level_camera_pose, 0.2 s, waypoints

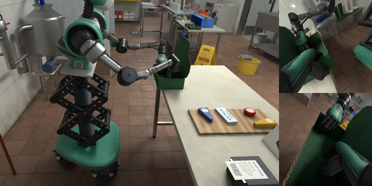R 230 605 1254, 1 100 0, 15 0 99, 49, tips 15 15 125, 21 79 126, 4 79 126, -13 80 122, -28 81 109. L 161 600 1419, -14 98 -16, -3 16 99, 18, tips 15 -34 122, 20 -67 125, 4 -67 124, -13 -67 121, -27 -65 109. Base. Camera 1402, 2 49 87, 100 -3 0
R557651563501600500515500599049t500500500i500500500m500500500r500500500l500500500 L540650605486598484497516599018t500500500i500500500m500500500r500500500l500500500 B500500500

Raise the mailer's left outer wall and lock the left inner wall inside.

R557656562499600496515504599051t499498500i501503501m499498501 L541651606484597482497518598000t502481493i500518494m500511497r500503499l500503499
